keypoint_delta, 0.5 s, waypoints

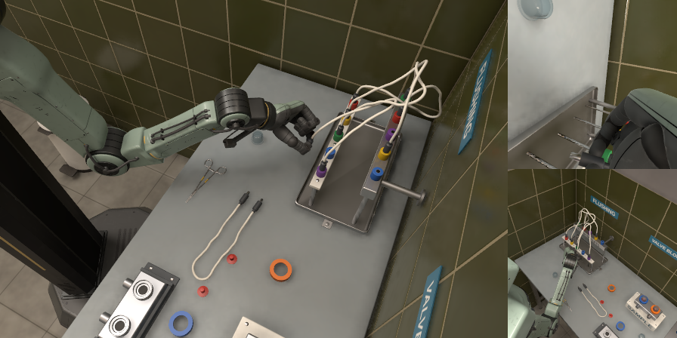R 152 783 592, 74 56 -36, 30 20 93, 0, tips 22 41 128, 25 67 130, 8 54 76, -13 52 68. Base. Camera 1770, 0 83 55, 100 0 0

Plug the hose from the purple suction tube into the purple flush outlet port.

R539427496516472500517465491t505528483i506474480m500500500r500500500 B500500500
